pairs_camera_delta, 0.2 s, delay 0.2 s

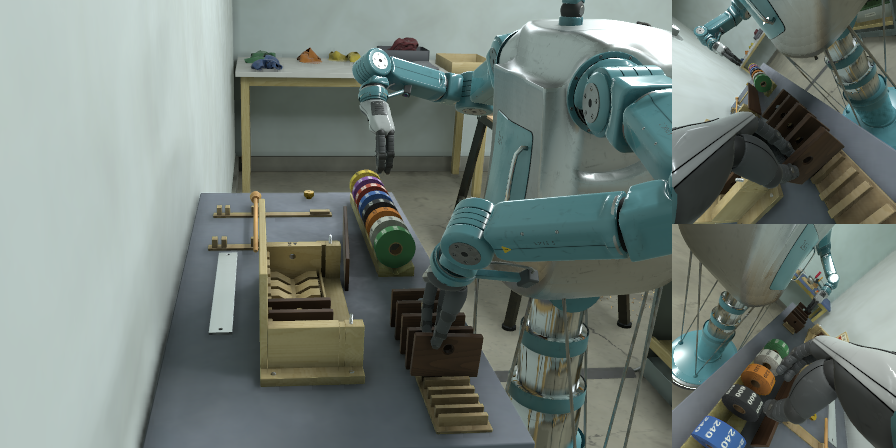R 100 -130 1644, -3 94 34, 10 34 -94, 40, tips 15 19 124, 24 74 125, 6 74 125. L 144 160 1089, -15 93 32, 10 34 -94, 6, tips 15 -35 125, 24 -56 126, 6 -56 125. Base. Camera 601, 3 -94 -34

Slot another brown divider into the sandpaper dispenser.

R: position x=+0 y=+0 z=+0 grip=+1 thumb thumb_x=+0 thumb_y=+1 thumb_z=+0 index index_x=+0 index_y=+0 index_z=+0 middle middle_x=+0 middle_y=+1 middle_z=+0 | L: position x=-4 y=-69 z=-20 rotation rx=+0.0 ry=+0.1 rz=+0.0 grip=-6 thumb thumb_x=+1 thumb_y=-17 thumb_z=-5 index index_x=-2 index_y=+11 index_z=-4 middle middle_x=+0 middle_y=+7 middle_z=-4 | base forward=+0 left=+0 turn_left=+0.0
